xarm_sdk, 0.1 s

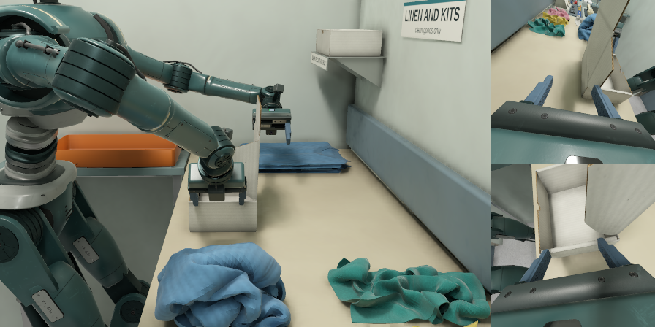R 388 -118 82, 2 67 -74, 100 -1 1, 89. L 535 183 144, -4 -91 -41, -100 4 0, 74. Base. Camera 410 -1098 455, 4 96 -28, 100 -4 0
right.set_servo_cartesian([388.4, -117.5, 82.2, 179.1, -42.0, 90.0])
right.set_gripper_position(691)
left.set_servo_cartesian([534.6, 183.5, 144.3, -179.6, -66.0, -92.6])
left.set_gripper_position(573)
base.move(0.0, 0.0, 0.0)

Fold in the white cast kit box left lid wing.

right.set_servo_cartesian([388.0, -118.0, 71.3, 179.8, -41.0, 89.5])
right.set_gripper_position(692)
left.set_servo_cartesian([511.2, 161.1, 143.8, -179.6, -66.2, -92.3])
base.move(-0.1, 0.1, 0.0)
